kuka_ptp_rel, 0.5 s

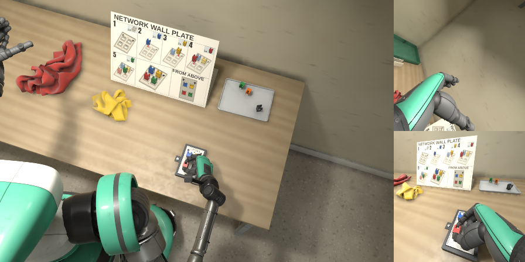R joints -54 12 39 121 86 -43 -11, 233 -381 45, 29 56 -77, 89 -45 1, 6, tips 16 32 124, 15 61 125, 7 45 63, -10 43 56, -22 42 51. L joints 47 14 -29 129 1 -77 124, 516 25 550, 64 -77 4, -77 -64 8, 96, tips 15 12 123, 21 -106 124, 4 -106 125, -13 -107 122, -28 -104 102. Torso joints 330. Base. Camera -124 -365 1339, 35 -5 -93, -15 -99 0

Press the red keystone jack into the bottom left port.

R: PTP_REL {A1 0.00, A2 -0.03, A3 -0.04, A4 -0.02, A5 -0.01, A6 0.02, A7 -0.05}
R: GRIP(15.6)
R: SET_thumb({thumb_x -1.2, thumb_y -18.0, thumb_z 3.9})
R: SET_index({index_x -1.8, index_y 18.8, index_z 4.5})
R: SET_middle({middle_x 0.1, middle_y 0.0, middle_z 3.1})
R: SET_ring({ring_x 0.1, ring_y -0.2, ring_z 3.1})
R: SET_little({little_x -0.3, little_y -1.0, little_z 3.1})
